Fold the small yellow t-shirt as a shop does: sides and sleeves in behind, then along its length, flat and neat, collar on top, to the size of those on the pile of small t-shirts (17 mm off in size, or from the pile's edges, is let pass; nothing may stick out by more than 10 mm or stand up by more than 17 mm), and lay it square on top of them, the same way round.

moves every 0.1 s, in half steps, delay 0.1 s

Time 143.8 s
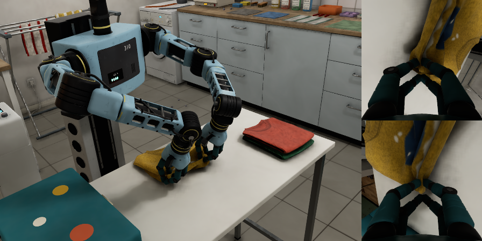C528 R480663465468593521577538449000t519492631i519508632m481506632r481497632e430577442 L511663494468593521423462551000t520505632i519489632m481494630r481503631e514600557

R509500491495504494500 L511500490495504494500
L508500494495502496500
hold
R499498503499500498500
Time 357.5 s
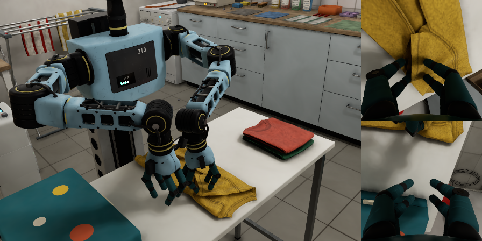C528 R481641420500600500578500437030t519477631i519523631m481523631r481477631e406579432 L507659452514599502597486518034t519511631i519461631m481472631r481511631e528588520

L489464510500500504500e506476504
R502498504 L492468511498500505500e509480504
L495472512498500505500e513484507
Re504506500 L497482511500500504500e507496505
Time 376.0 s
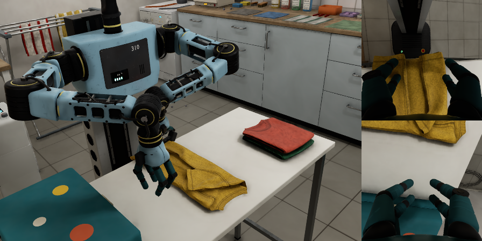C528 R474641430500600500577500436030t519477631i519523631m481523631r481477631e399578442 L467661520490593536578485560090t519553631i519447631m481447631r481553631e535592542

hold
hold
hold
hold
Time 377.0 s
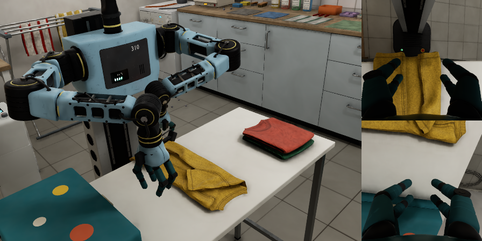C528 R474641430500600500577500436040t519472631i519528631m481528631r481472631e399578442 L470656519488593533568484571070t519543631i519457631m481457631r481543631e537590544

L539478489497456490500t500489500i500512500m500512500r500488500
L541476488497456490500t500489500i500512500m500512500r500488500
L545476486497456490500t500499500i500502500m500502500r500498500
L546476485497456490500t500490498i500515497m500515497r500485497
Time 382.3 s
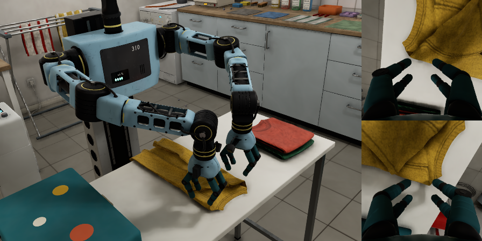C528 R507657436497600502585504448040t519472631i519528631m481528631r481472631e436588454 L536657466497600501415497552039t519528631i519472631m481473631r481528631e536587540

R501502497500500500500 B521500500
B514500500
hold
L492490511499500498500
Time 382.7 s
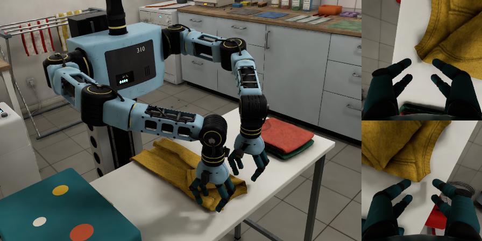C528 R512658429496600503585504448040t519472631i519528631m481528631r481472631e439588449 L542658459496600502415496552039t519528631i519472631m481473631r481528631e540587535

hold
hold
hold
R502502499 L501504497
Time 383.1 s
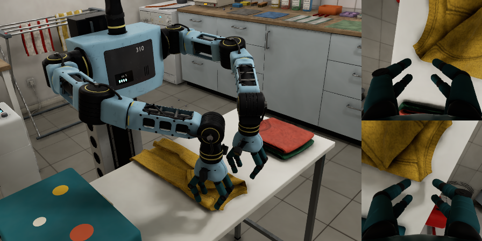C528 R511657431497600502585503448040t519472631i519528631m481528631r481472631e440588449 L541657461497600501415497552039t519528631i519472631m481473631r481528631e539587535

hold
hold
hold
hold
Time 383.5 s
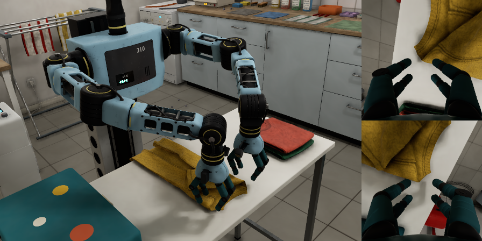C528 R511657431497600502585504448040t519472631i519528631m481528631r481472631e439588449 L541657461497600502415497552039t519528631i519472631m481473631r481528631e539587535

hold
R498504501 L499504503
R496508502 L497508504
R496514502 L498514505
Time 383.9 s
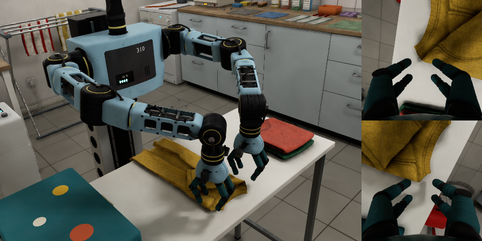C528 R511657431497600502585504448040t519472631i519528631m481528631r481472631e440589449 L541657461497600502415497552039t519528631i519472631m481473631r481528631e539587535

R496518502 L498518505
R496522502 L498522505
R496522500 L499524507
R496524500 L497524508
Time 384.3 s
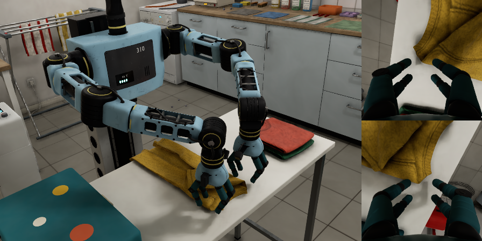C528 R511661431497600502585504448040t519472631i519528631m481528631r481472631e440590450 L541661461497600502415497552039t519528631i519472631m481473631r481528631e539589535

R496524502 L497524508
R496524502 L496524506
R498522501 L498522505
R498520501 L498520505
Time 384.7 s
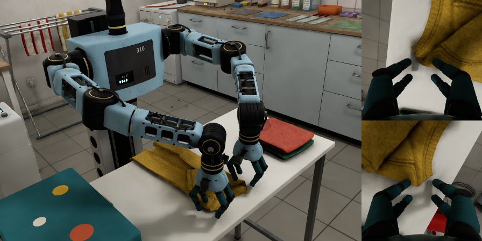C528 R511665430497600502585504448040t519472631i519528631m481528631r481472631e440593451 L540665462497600502415497552039t519528631i519472631m481473631r481528631e539591536

R496516502 L498516505
R496510502 L497510504500500500500
L499504503
hold
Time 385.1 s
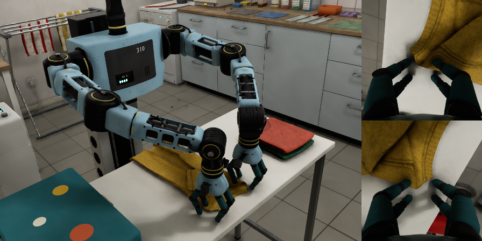C528 R511667430497600502585504448040t519472631i519528631m481528631r481472631e441594451 L540667462497600502415497552039t519527631i519472631m481473631r481528631e539592536

hold
Lt500501501
Rt500504500i500495500m500495500r500505500 Lt500496501i500505500m500505500r500495500
R493502504 L496500505t500496500
R489502505t500504500m500495500r500505500 L490500507t500495500i500505500m500505500r500495500
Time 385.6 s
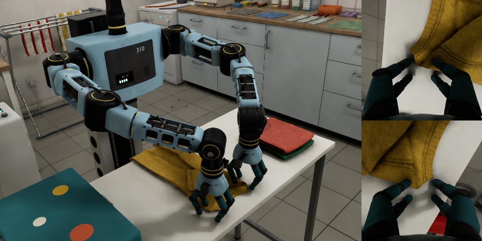C528 R511667430497600502585504448037t519473631i519527631m481526631r481474631e441594451 L540667462497600502415496552036t519526631i519474631m481474631r481526631e539592536

R488502506t500504500i500496500m500495500r500505500 L488502508t500494500i500505500m500505500r500495500
R488502508t500504500i500496500m500495500r500505500 L490502507i500505500m500505500r500495500
R490502507t500504501i500496500m500495500r500505500 L490502507t500495500i500505500m500505500r500495500
R489502505t500503501i500496500m500495500r500505500 L490502507t500495500i500505500m500505500r500495500
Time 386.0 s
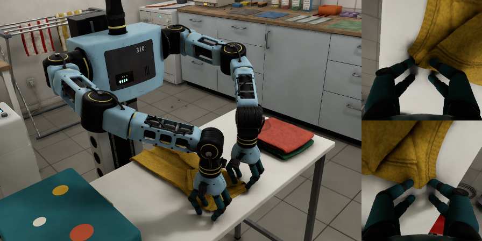C528 R509667431497600502585504448026t519479630i519522631m481521631r481479631e438594449 L539667463497600502415496552025t519520631i519480631m481480631r481520631e540592537

R489502505t500503501i500496500m500495500r500505500 L490502507t500495500i500505500m500505500r500495500
R489504505t500504500i500496500m500495500r500505500 L492502506t500496500i500505500m500505500r500495500
R489504505t500504500i500496500m500495500r500505500 L492502506t500496500i500505500m500505500r500495500
R491504505t500503501i500496500m500495500r500505500 L492502506t500496500i500505500m500505500r500495500
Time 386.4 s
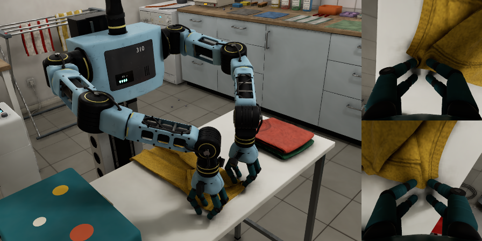C528 R508667432497600502585504448016t519485630i519517631m481515631r481485631e437593448 L537667464497600502415496552014t519514631i519485631m481485631r481515631e541592537

R492502506t500503501i500496500m500495500r500505500 L492500506t500496501i500505500m500505500r500495500
Rt500503501i500496500m500495500r500505500 Lt500496501i500506500m500505500r500495500
Rt500504501i500501500m500495500r500505500 Lt500496501i500506500m500505500r500495500
Rt500504500m500495500r500505500 Lt500495500i500507499m500505500r500495500
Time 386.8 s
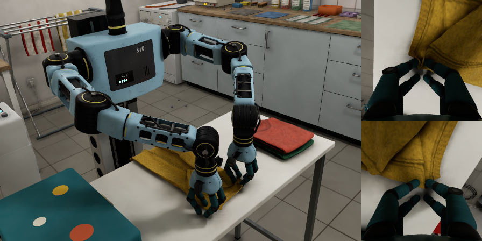C528 R507667433497600502585504448008t519490631i519514631m481510631r481490631e436593447 L536667465497600501415497552005t519510631i519488632m481491631r481509631e541592538

Rt500504500m500495500r500505500 Lt500494500i500508499m500505500r500495500
R498504501t500505500m500495500r500505500 Lt500498500i500504499m500505500r500494500
Rm500494499r500506499 Lt500499499m500506499r500494499
Rt500504500m500493499r500507499 Lt500491496i500514494m500511495r500489495
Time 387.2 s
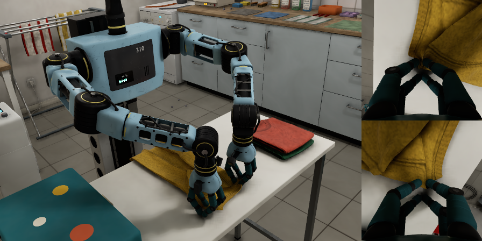C528 R507667433497600502585504448005t519494631i519516631m481507632r481493632e435593447 L536667465497600501415496552003t519508632i519489633m481493632r481507632e541591538

Rt500505500 Lt500478488i500532480m500528481r500472481
Rt500506497i500489496m500487493r500513493 Lt500469479i500545464m500541464r500459464
Rt500517489i500470485m500468479r500532479 Lt500467476i500547458m500543459r500457459
Rt500526480i500457470m500456461r500544461 Lr500457459
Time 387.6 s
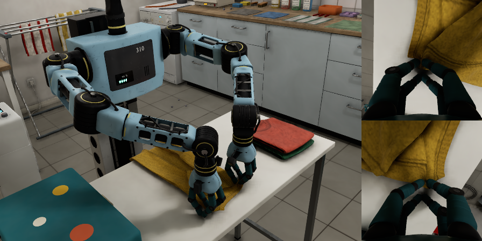C528 R507667433497600502585504448000t519499630i519515630m481506633r481494633e435593447 L536667465497600501415496552000t519506631i519491632m481495631r481505631e541592538

R498502501t500529477i500456465m500454456r500546456
Rt500529478
Ri500457466
hold
R498500501 L499500503
R498496501 L499496503
R496490502 L499492503
R496484505 L497486504
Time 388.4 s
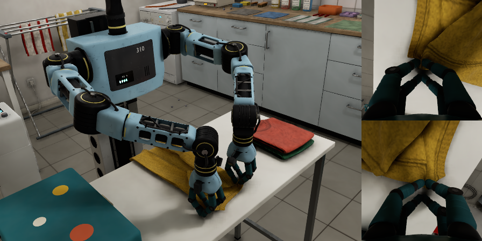C528 R507667433497600502585504448000t519498630i519513630m481505632r481496632e435593447 L536667465497600502415496552000t519506631i519491632m481496631r481504631e541591538

R496480505 L497480504
R495478507 L496476505
R496478505 L496478505
R496480505 L497482504
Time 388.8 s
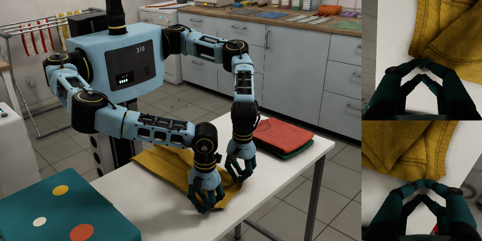C528 R506664433497600502585503448000t519498630i519513630m481505632r481496632e434591446 L536663465497600502415497552000t519506631i519491632m481496631r481504631e542590539

L499486503
R497492504 Le497492495
hold
hold
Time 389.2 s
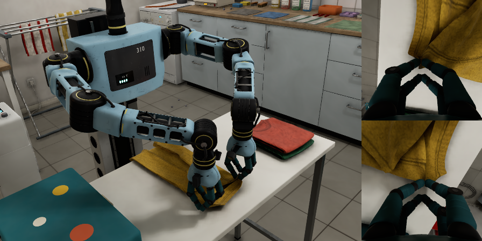C528 R506662434497600502585504448000t519498630i519513630m481505632r481496632e433590445 L536662465497600502415496552000t519506631i519491632m481496631r481504631e542588539

hold
hold
R496502502500502500500 L499498503502500504500
R496504502 L498498501504500507500
R496508505501506502500e505500504 L498500501507500510500
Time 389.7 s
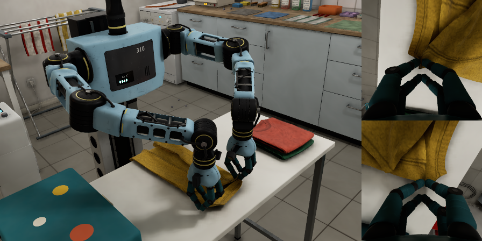C528 R506662434497600502585504447000t519498630i519513630m481505632r481496632e433591445 L536662465495600503415495552000t519506631i519491632m481496631r481504631e542588539

R494510505501506502500e506500504 L500500500508500512500
R494510505501508502500 L501500502508500512500
R492510506501508502500 L501500502507500514500
R494510505 L501498502506500512500
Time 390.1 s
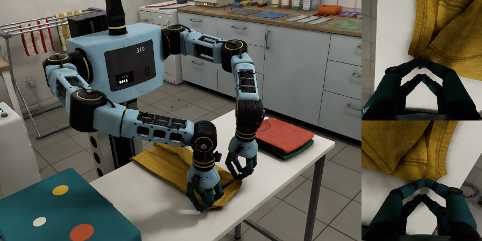C528 R505664434496600503583505445000t519498630i519513630m481505632r481496632e433590445 L536662465490599507415488552000t519506631i519491632m481496631r481504631e540590536

R494508505501506502500 L499498503505500511500
R496506505 L499500503
R497502504500502500500
hold
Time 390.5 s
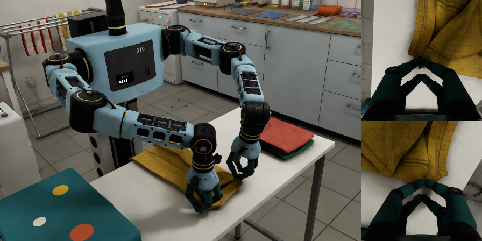C528 R505665435495600503581506442000t519498630i519513630m481505632r481496632e433591446 L536662465484598510416481551000t519506631i519491632m481496631r481504631e538591535

hold
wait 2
R498498501500502500500t500528479i500457467m500456458r500544458 L499498503498500501500
R500498500500504500500t500517487i500467479m500467473r500533473 L499498503495498503500
R501498497500506500500t500493498i500493495m500497493r500503493 L499500503491498505500
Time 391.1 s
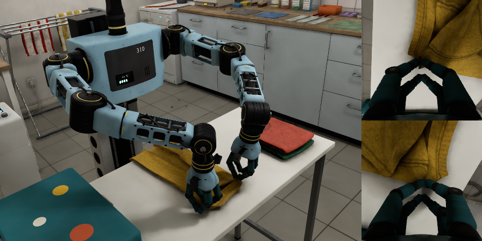C528 R505665434496600503581505441000t519498630i519513630m481505632r481496632e433591445 L536662465483598509416481551000t519506631i519491632m481496631r481504631e539591535

R503498496500506500500t500477501i500513501m500521499r500479499 L500500504489498505500
R504498495500508500500t500472502i500518502m500524500r500476500 L500500504488498506500
R504496495500508500500t500476502i500521503 L498500505488498506500
R504496495500510500500t500490500i500511501 L498502505488498506500
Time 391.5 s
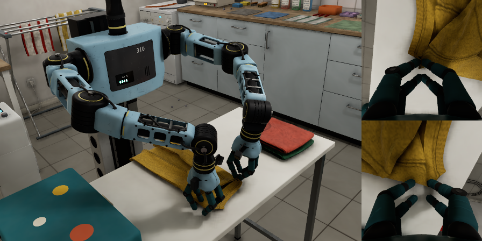C528 R505665434496600504578506438037t519472631i519526631m481524631r481476631e435591446 L536662465480598502416482552000t519506631i519491632m481496631r481504631e542592539

R504496494500510500500t500498500i500504500 L500502504489498505500
R504496494500510500500 L499500503493498504500
R504496494499510498500
R504496494499510498500
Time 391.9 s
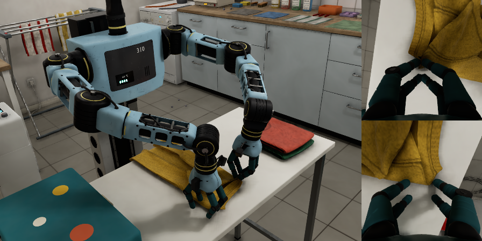C528 R506665432496600504575506434043t519470631i519530631m481529631r481472631e436592447 L536662465478598497416482552000t519506631i519491632m481496631r481504631e544592542

R504496494497510499500t500501500
R504498494498510501500
R504498495500510500500
R504498498500508500500
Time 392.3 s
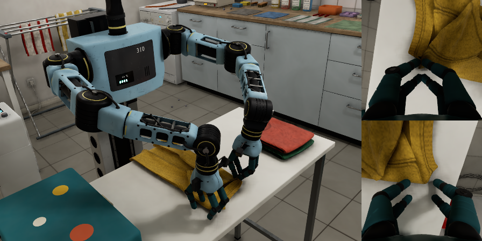C528 R507665431496600504571505430042t519471631i519530631m481529631r481471631e437592448 L536662465478597497416482551000t519506631i519491632m481496631r481504631e544592542

R502496499500506500500
R500496500
hold
hold
